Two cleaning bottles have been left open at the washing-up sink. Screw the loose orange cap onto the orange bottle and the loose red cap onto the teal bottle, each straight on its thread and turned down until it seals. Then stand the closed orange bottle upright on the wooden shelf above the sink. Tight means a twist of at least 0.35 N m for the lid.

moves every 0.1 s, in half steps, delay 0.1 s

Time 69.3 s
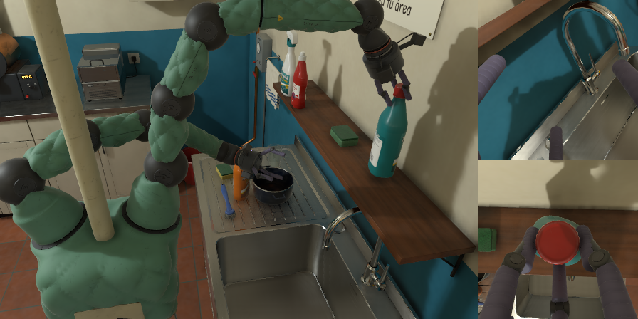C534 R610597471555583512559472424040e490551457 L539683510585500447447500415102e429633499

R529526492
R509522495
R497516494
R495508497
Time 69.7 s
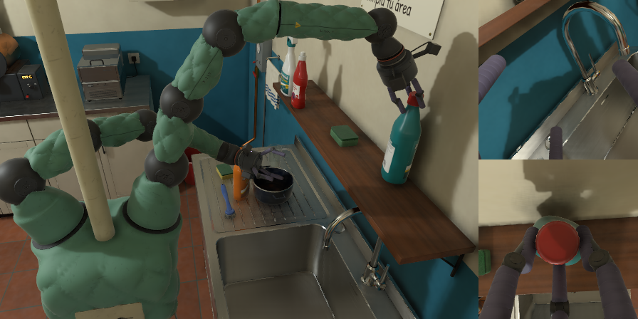C534 R616602471556582509554472421040e494553457 L540683510585500447447500415102e429632499

hold
R497500496
hold
hold
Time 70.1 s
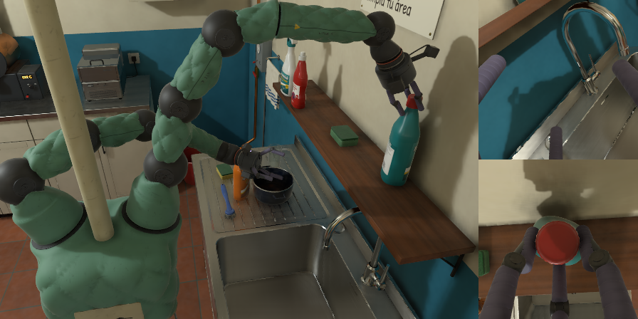C534 R616603471556582509554472421040e494553457 L539683510585500447447500415102e429633499

hold
hold
hold
L497496494
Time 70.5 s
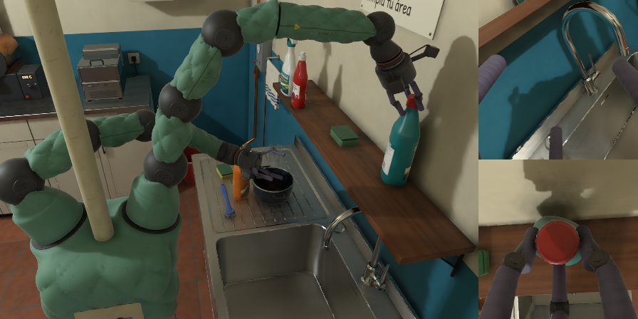C534 R616603471556582509554472421040e494553457 L539683510585500447447500415102e429633499

hold
hold
hold
R499502496500500500540
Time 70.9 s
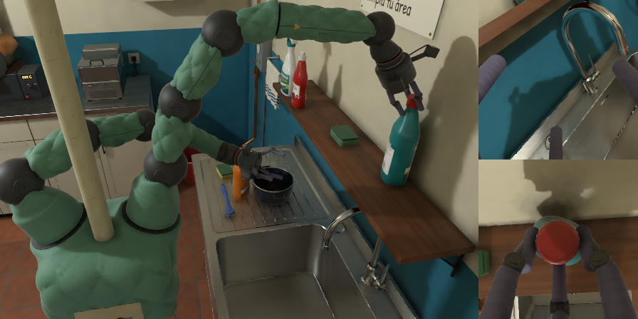C534 R616603471556582509554472421040e494553457 L539683510585500447447500415102e429633499

R497502494500500500540
R497502494500500500540
R497500494500500500540
R497494496
R495492497 L494496499
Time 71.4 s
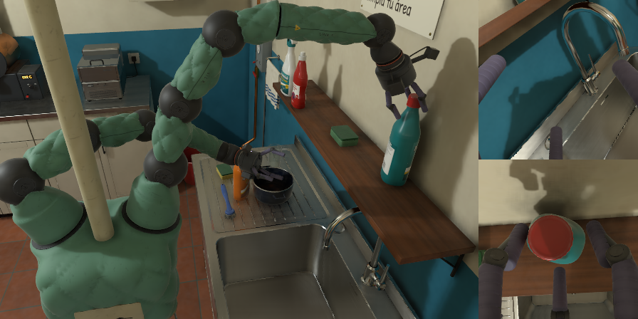C534 R616604470556582509554472421072e494553457 L539683510585500447447500415102e429633499

R490486497 L486496504502498500500
R483476496 L473496512502494502500
R469462496500498500500 L451496527503486504500
R453454499498494498500 L427496543503480506500
